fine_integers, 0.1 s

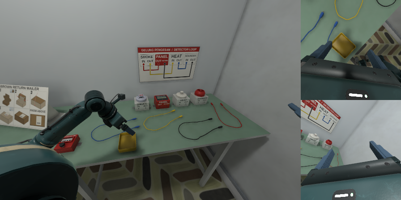R 492 -286 427, 98 18 10, 3 -61 79, 110. L 396 294 176, 42 -19 -89, -43 -90 0, 110. Base. Head 24 31. Camera 112 36 547, 78 34 -52, 40 -92 0
49222,-28563,42700,15426,9425,18684,11000,39627,29435,17631,28851,-6510,7053,11000,0,0,0,4120,5437

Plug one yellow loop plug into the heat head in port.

49106,-29436,34219,19328,10300,15938,11000,39630,29434,17621,28851,-6509,7053,11000,0,0,0,4120,5437
